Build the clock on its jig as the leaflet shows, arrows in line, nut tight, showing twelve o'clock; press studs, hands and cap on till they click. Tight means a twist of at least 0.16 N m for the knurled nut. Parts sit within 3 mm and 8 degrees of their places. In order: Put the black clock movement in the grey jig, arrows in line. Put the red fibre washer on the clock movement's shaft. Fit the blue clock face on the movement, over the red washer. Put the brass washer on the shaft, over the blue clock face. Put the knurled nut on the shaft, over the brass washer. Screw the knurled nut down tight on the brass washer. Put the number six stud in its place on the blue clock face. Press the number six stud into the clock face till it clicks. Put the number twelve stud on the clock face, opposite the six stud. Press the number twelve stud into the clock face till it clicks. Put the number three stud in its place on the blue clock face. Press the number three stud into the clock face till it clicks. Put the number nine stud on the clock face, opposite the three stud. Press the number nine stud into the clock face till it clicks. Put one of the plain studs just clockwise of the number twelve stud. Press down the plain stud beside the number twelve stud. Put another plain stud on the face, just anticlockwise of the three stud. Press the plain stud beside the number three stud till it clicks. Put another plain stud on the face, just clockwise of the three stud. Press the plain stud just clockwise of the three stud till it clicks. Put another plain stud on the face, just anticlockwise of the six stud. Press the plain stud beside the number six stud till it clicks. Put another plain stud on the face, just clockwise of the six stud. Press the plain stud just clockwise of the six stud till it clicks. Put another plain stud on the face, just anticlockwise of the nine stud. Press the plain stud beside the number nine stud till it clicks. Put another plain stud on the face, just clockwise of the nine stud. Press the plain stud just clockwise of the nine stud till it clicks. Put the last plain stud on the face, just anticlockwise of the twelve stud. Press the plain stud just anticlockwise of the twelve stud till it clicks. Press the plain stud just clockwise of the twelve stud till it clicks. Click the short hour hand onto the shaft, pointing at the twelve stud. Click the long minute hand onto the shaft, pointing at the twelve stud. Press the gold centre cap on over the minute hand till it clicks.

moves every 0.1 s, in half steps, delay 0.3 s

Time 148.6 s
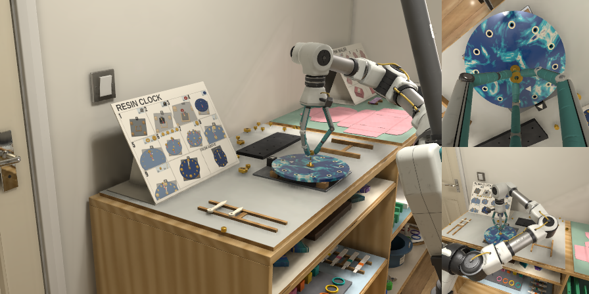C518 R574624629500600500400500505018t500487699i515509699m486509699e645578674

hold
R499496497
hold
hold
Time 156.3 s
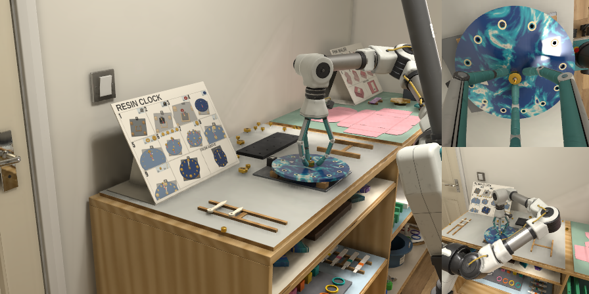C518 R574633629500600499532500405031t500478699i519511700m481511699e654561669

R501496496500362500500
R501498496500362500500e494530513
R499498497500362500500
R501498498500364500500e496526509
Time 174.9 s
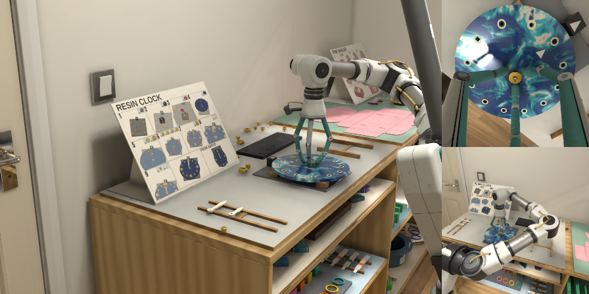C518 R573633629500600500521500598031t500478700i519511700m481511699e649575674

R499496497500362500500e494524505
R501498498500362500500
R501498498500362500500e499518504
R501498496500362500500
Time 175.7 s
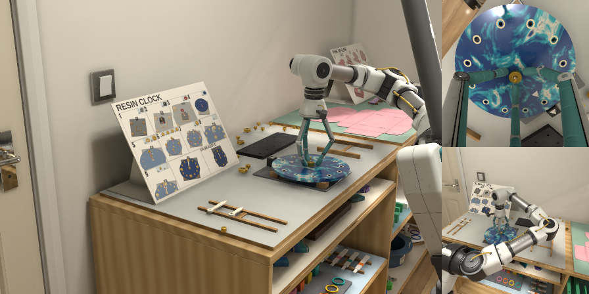C518 R574633629500600500403500523031t500478700i519511700m481511699e646581675

hold
R501498498
hold
hold
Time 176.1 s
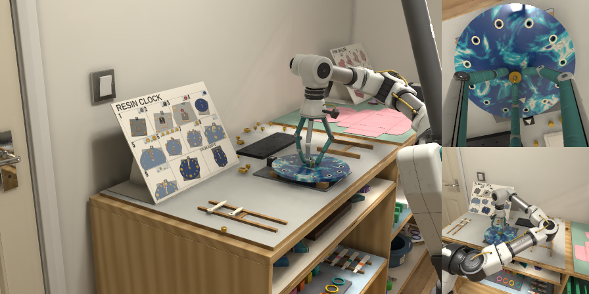C518 R573633629500600500402500483031t500478700i519511700m481511699e645584676

Rt500503500i497498500m502499501
Rt500505500i495497500m504498501
R499496497t500505500i495497500m504498500
R499496497500506500500t500505500i495497500m505497500
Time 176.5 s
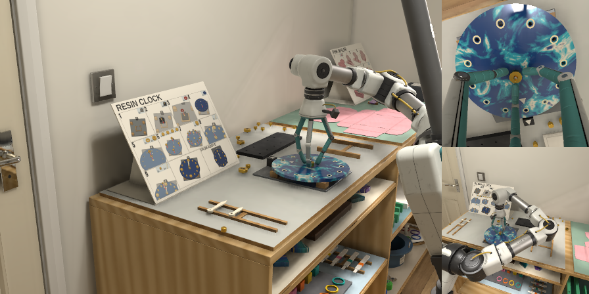C518 R574633629500600500402500482031t500478700i519511700m481511699e645584675

R499496497500542500500t500505500i499499500m505497500e507494500
R499498497500584500500t500502499i497498499m502499499
R499498497500618500500t500507497i489494496m509494496e513484499
R499498497500632500500t500512495i482491493m514490493
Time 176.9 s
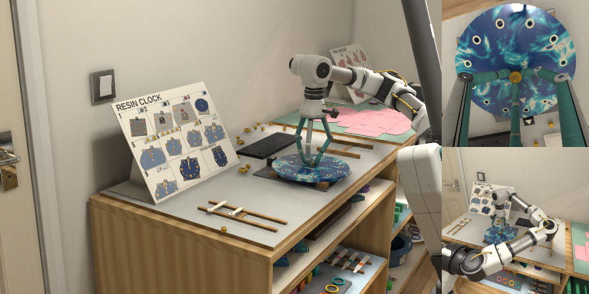C518 R574633629500600500401500484022t500483700i515509701m485509700e645584675

R499498497502636501500
R501498496502638501500t500512496e516482499
R501496496502638501500
R499496497499638502500m513490495
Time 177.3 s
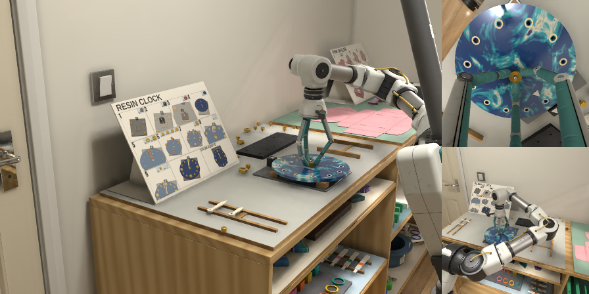C518 R573633629501600500410501544019t500484699i514508700m487509699e646581675

R499496497499638502500e514484497
R501498498499638502500
R499496497500638500500
R499498497500638500500e512482496
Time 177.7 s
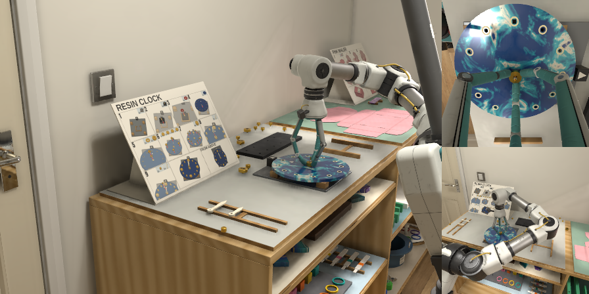C518 R574633629500600500467500594019t500484699i513508700m487509699e647578674

R499498497500638500500
R499496497500638500500
R501498498500638500500e513478495
R499496497500638500500
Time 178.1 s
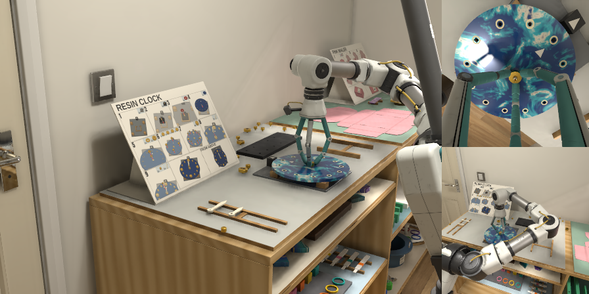C518 R574633629500600500542500591019t500484699i513508700m487508699e649575674

R499498497500638500500i486491494m513489494
R499498497500638500500
R499498497500638500500e512480494
R501496498500638500500
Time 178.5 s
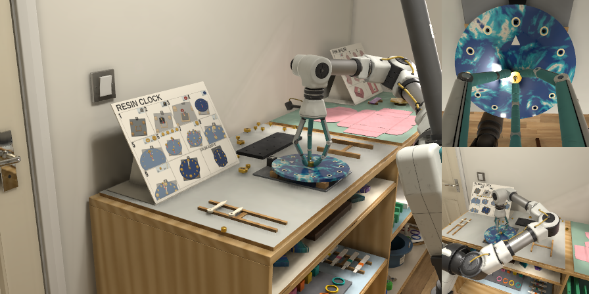C518 R574633629500600499593500536019t500484699i513508700m487508699e650571672

R501496498500638500500t500512496i485489494m515488494
R499498497500638500500i487490494m514489494e511476491
R499498497500638500500
R499498497500638500500
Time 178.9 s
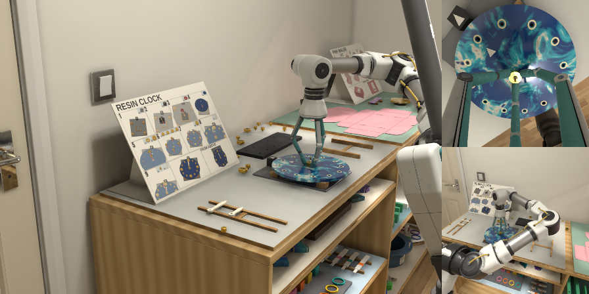C518 R574633629500600499592500460019t500484699i513508699m486508699e652567671

R501498498500638500500i485490494m514488494e511474488
R501498498500638500500i485491494m513489494
R501496498500638500500
R501496498500638500500e509474487
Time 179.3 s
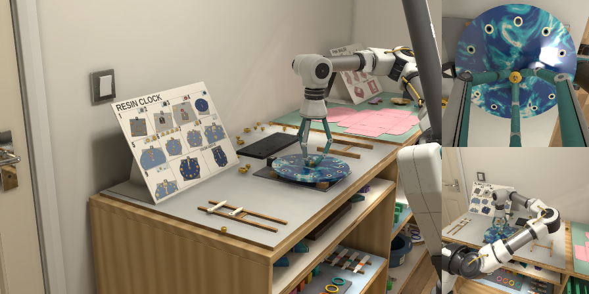C518 R573633629500600499538500408019t500484699i514508699m487508699e653563670

R501498498500638500500
R501498498500630500500
R499498497500596500500t500513496i484488493m515487493
Rt500511496i486489494m513489494
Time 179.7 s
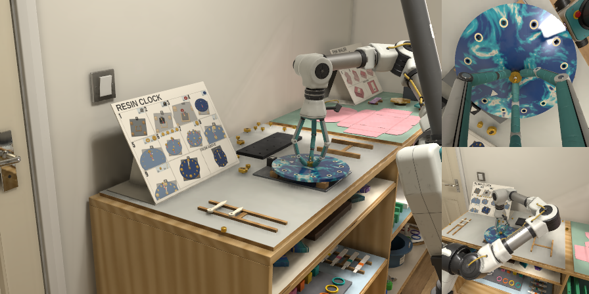C518 R573633629499600500463500407019t500485699i513508699m486508699e654558667

hold
hold
Rt500512497i486491495
hold
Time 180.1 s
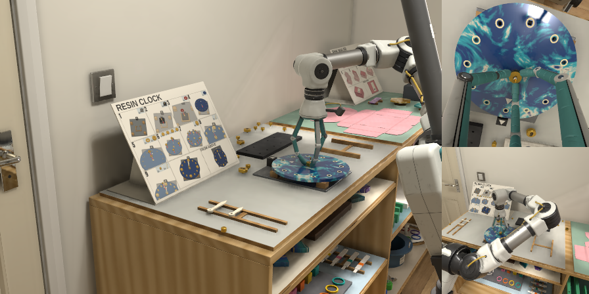C518 R573633629500600500422500437019t500484699i514508699m487508699e655555665

R502496497t500506499i493495498m506494498
Rt500500499i500499500m500500501
Rt500499500i501500500m499500500
Rt500498499i501501499m499501499
Rt500498500i502501500m499501499
Rt500497500i502501500m498501500
Rt500498500i502501500m498501500
Ri502501500m498501500
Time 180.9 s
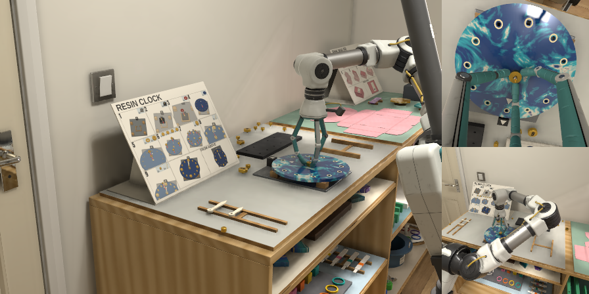C518 R574633629500600500422500438023t500482699i516509699m485509699e655554665

Ri502501500m498501500
R499498497t500499501
R499498497500478500500m499500500e501504503
R499498497500438500500
R499498497500398500500
R501498498500376500500
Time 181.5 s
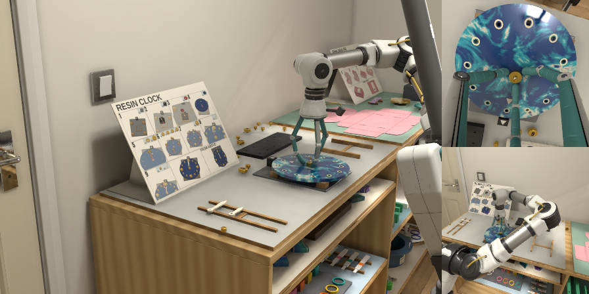C518 R574633629500600500422500437030t500479699i519510700m482511699e655554665

R501498498501368498500e495534518
R499498497502366501500
R499498497502364501500
R499498497500364500500e494528513
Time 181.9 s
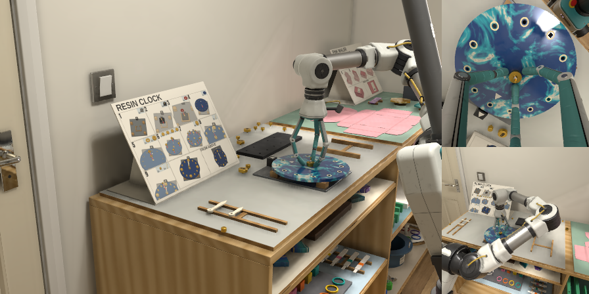C518 R573633629500600499465499406030t500479700i519510700m482511699e654557667

R501498498501364498500
R499498497501364498500
R501498496502364501500
R499498497500364500500e494530513
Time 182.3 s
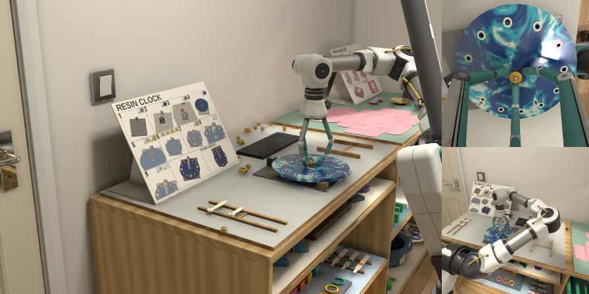C518 R573633629500600499539499408030t500479700i519510700m482511699e653562669

R501496498500364500500
R499496497500364500500
R501498496500364500500e496526509
R499498497500364500500
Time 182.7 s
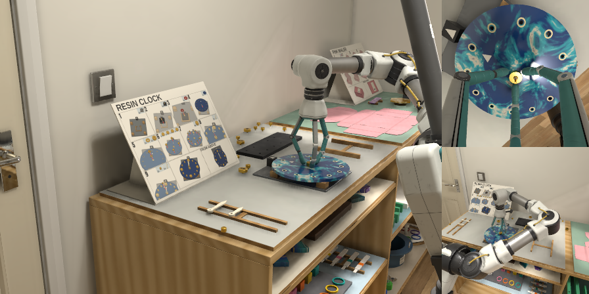C518 R574633629500600499592500460030t500479700i519510700m482511699e652566671

R499498497502364501500
R499498497502364501500
R502498497500364500500e497524508
R502498497500364500500
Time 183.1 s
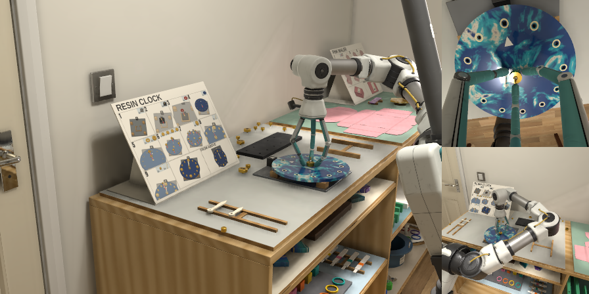C518 R573633629500600499594500535030t500479700i519510700m482511699e650570672

R501496498500364500500
R499498497500364500500
R499498497500364500500e494522505
R501498496500362500500
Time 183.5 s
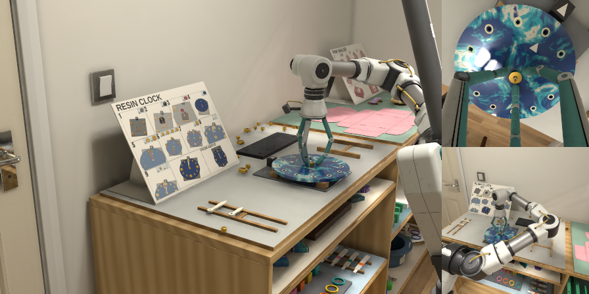C518 R574633629500600500544500590030t500479700i519510700m482511699e649574673

R501498496502362501500
R499498497502364501500
R499498497501364498500e494522505
R499496497501364498500
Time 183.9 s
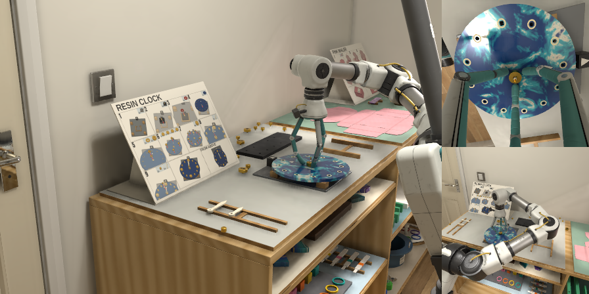C518 R574633629500600500469500595030t500479700i519510700m482511699e648577674

R499498497501386498500
R499498497500428500500
R501498498500466500500
hold
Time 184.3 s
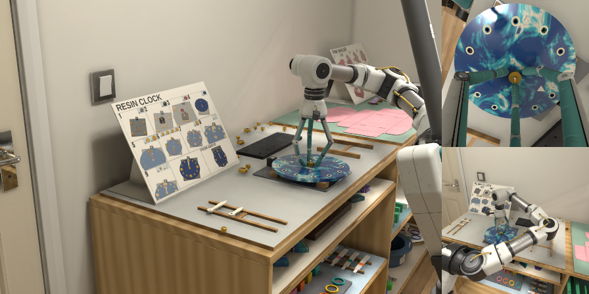C518 R573633629500600500412500548030t500479700i519510700m482511699e646581675

hold
hold
Rt500503500i497499500m502499500
Rt500505500i495498500m504498500
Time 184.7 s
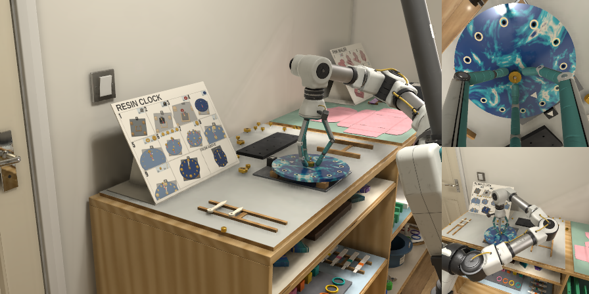C518 R574633629500600500404500526030t500479700i519510700m482511699e646582675

Rt500505500
Rt500506500i495497500m504498500
R498498496t500500499i495497500m504498500
Rt500503499i498498499m501499500
Rt500512496i487492494m512493495
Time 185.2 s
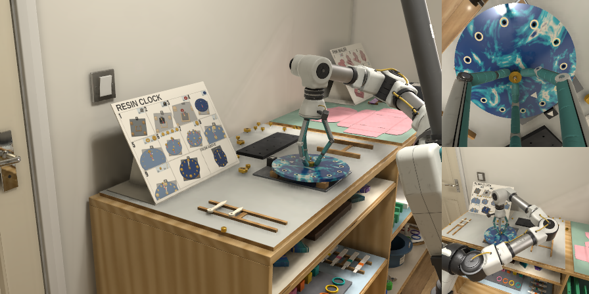C518 R574633629500600500404500527022t500483700i515509700m485509700e646582675

Rt500522492i477487489m523487489
Rt500527489i469482485m530483485
hold
R499496497500506500500t500524491
R499496497500544500500i470481485e508490498
R499496497500586500500
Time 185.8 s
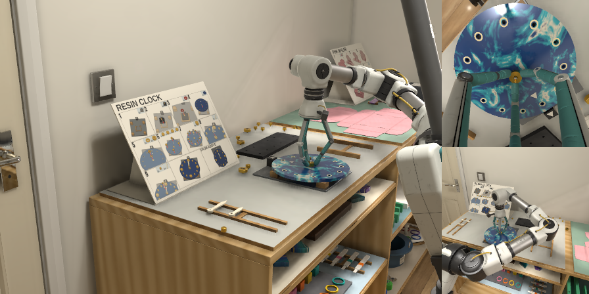C518 R573633629500600500404500527018t500485699i513508699m487507698e646582675

R499496497502618501500
R499496497500632500500
R499496497500638500500e511484498
R499496497500640500500m529485487
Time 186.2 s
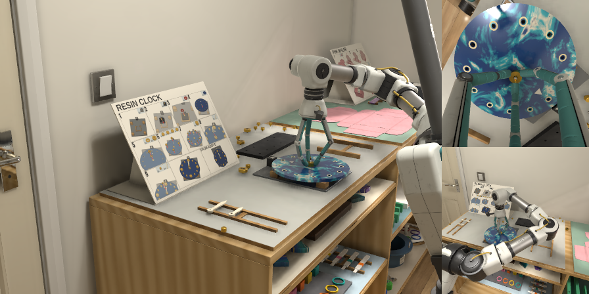C518 R574633629500600500414500552018t500485699i513508699m487507698e646581675

R499496497500640500500
R499496497500640500500e511480495
R499496497500640500500
R499496497500640500500
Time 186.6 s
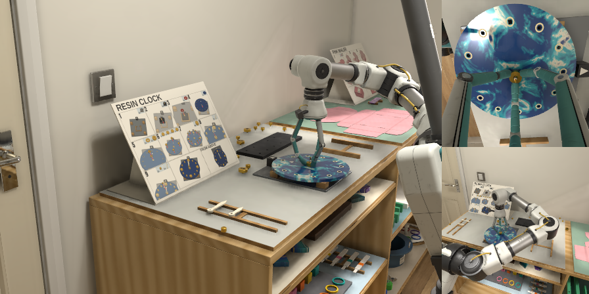C518 R574633629501600500474500597018t500485699i513508699m487507698e647578674

R499496497500640500500e515480496
R499496497500640500500
R499496497502640501500i469481484m530485486
R499496497500638500500e513478495
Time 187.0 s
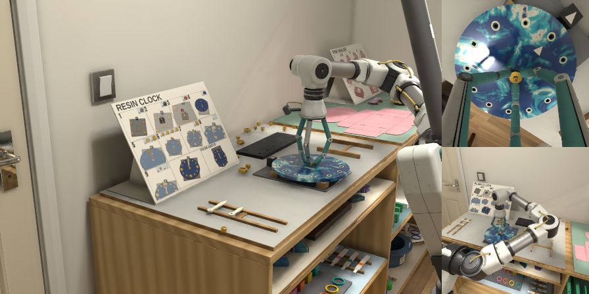C518 R573633629501600500550500587018t500485699i513508699m487508699e648575674

R501496498500638500500
R501496498500640500500
R501496498500640500500e515478493
R501496498500640500500
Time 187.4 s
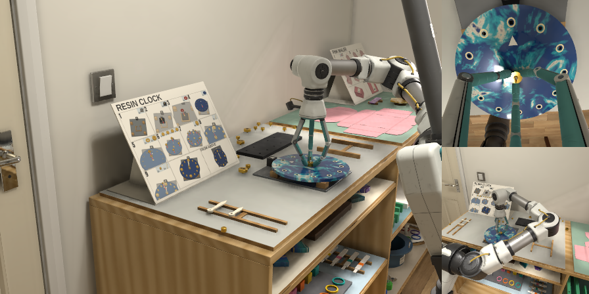C518 R573633629500600500596500527018t500485699i514508699m487508698e650571672

R501496498500640500500i467484484m527482487
R501496498500640500500i465486484m524480487e511476491
R502496497500640500500i464490485m523477487
R501494496500632500500t500519493i468496488m517475489
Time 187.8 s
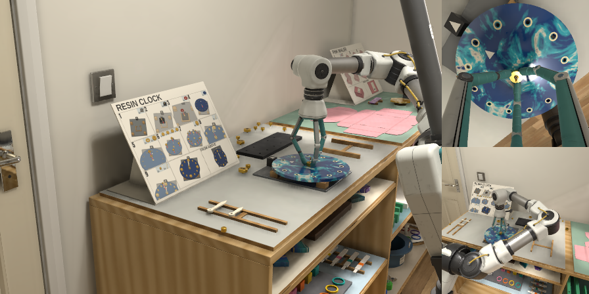C518 R573634629500600499587500451018t500485699i516504699m491511698e652567671

R501494496500596500500t500514496i472501491m511476492
R501494496500554500500i472502491m511475492
Rt501517494i468501489m513472490
Rt501521493i465499487m518471488
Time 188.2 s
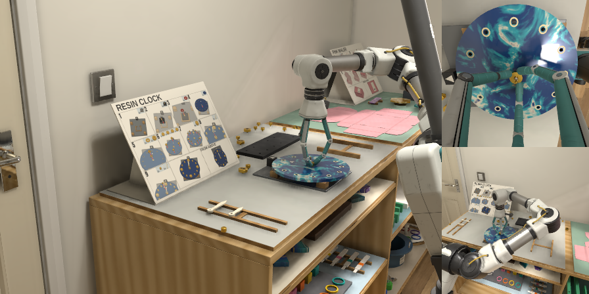C518 R573634629500600500530500405017t500486698i515501698m492514698e653562669

Rt501523491i463497485m521470485
R498496496t501523491i463498485m522469485
Rt500512496i483496494m513487494
Rt500499500i501500500m501500500
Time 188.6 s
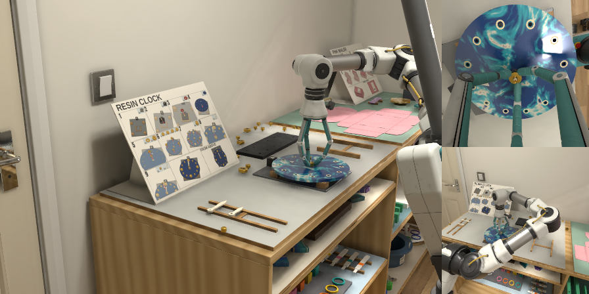C518 R574633629500600500515500401017t500486699i514503699m489512699e653561669

Ri501501500m499500500
Rt500498500i501502500m498500500
Rt500499500m497500500
Rt500498500i500502500m497501500
Rt500495500i503506500m495501500
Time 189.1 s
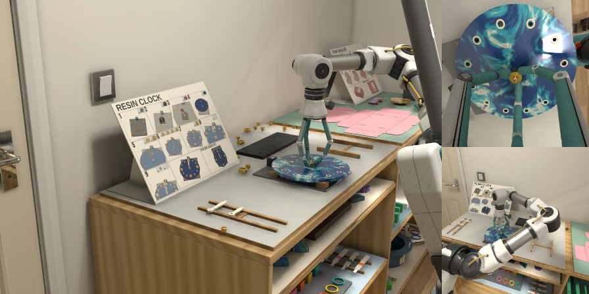C518 R573633629500600500515500401021t500483699i517503699m489513699e653561669

Ri503508500m495499500
Rm496498500
Rm497498500
hold
Ri499500500
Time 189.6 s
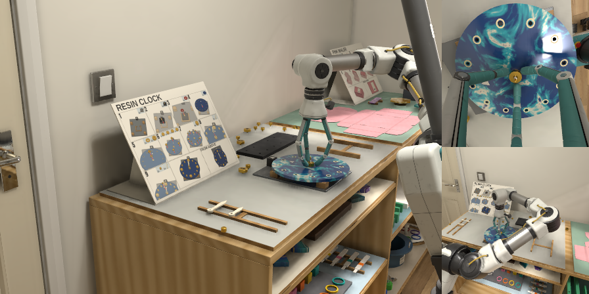C518 R573633629500600500515500401030t500478699i519509699m483513699e653561669

R501492498
R501484498
R499470497
R499456497e507484493
R499446497
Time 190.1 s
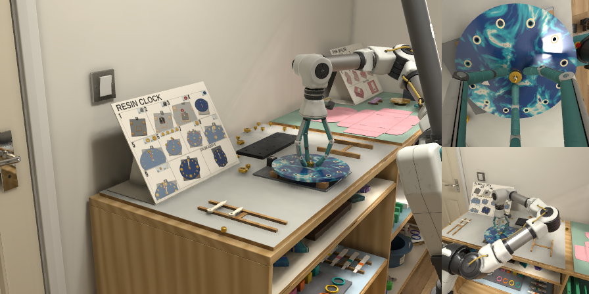C518 R573633629500600500515500401033t500478699i520512699m480511699e653561669

R502440497
R501448496
hold
R499484497
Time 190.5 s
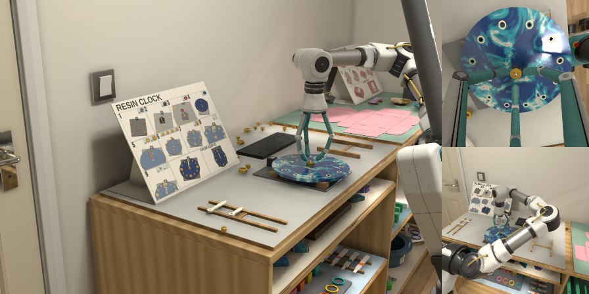C518 R573628629500600500515500401033t500478699i520512699m480511699e654559667

hold
hold
hold
R481500499500492500500t500496500i503502500m497502500
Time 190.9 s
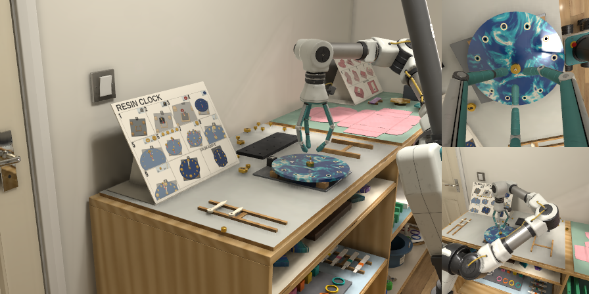C518 R573621629500600500515500401033t500478699i520512699m480511699e654557666

R460504502500482500500
R433510505500470500500
R415514507500460500500
R402514508502454501500
R397514509502452501500e411514485
